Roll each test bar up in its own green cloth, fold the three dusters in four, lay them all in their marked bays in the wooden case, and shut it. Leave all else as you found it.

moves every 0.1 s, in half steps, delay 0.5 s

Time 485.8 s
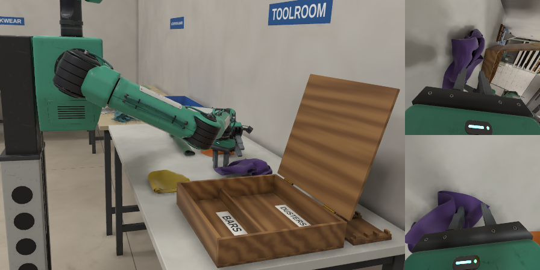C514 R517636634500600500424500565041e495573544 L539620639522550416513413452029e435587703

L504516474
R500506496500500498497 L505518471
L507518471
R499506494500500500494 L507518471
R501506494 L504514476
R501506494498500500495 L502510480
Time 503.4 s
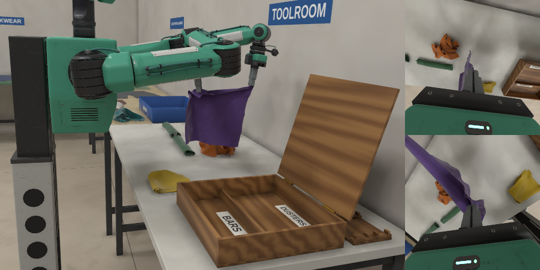C514 R493558648516598507474511404002e511518556 L548552664486599495531500405002e468515695

R488500501 L490498503 B504497500
hold
hold
R494498497
hold
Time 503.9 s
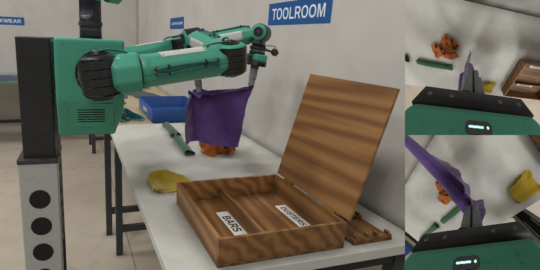C514 R493559648516598507474511404002e516518558 L548552664486599495531500405002e469515699

hold
hold
hold
hold
R498498496500500500500
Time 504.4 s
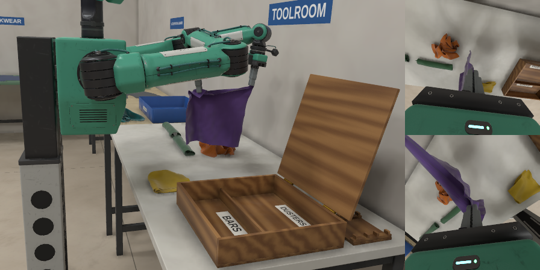C514 R493558648516598507474511404002e516518558 L548552664486599495531500405002e470515700

R496502500 L500502500
R491514509498500502500 L506512503502502496500
R485526513496500504500 L511522509502504496500
R483532516496500504500 L511528511503504494500
R487534509498500504500 L511530507503504494500
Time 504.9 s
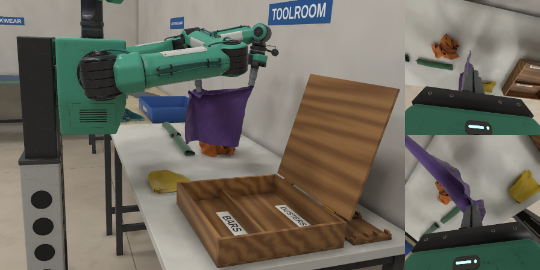C514 R493558648516598507474511404002e516518558 L548552664486599495531500405002e470515700

R490532497503500506500 L508528497506502495500
R493530485507500505500 L507524487508500497500
R496528474509500505500 L508524475510500497500
R499528468509500505500 L509524469512500499500
R499528466509500505500 L511526467512500499500
